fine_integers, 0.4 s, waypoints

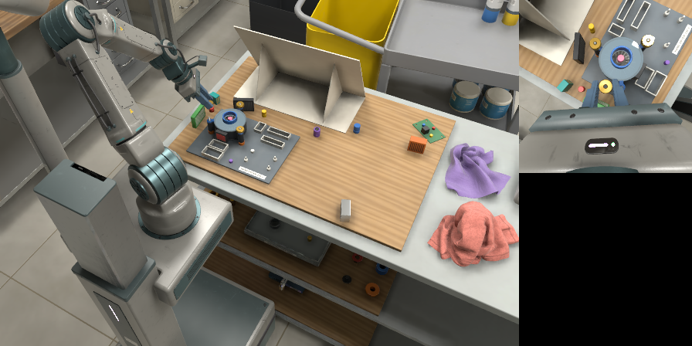R 467 136 126, 29 -41 -87, -83 -55 -2, 24. Base. Camera -474 -606 1180, 55 33 -77, 48 -88 -3
46665,13636,12618,24910,-13447,6762,2439,0,0,0

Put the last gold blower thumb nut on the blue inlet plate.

43578,12151,11649,24830,-13469,6669,1465,1,1,1
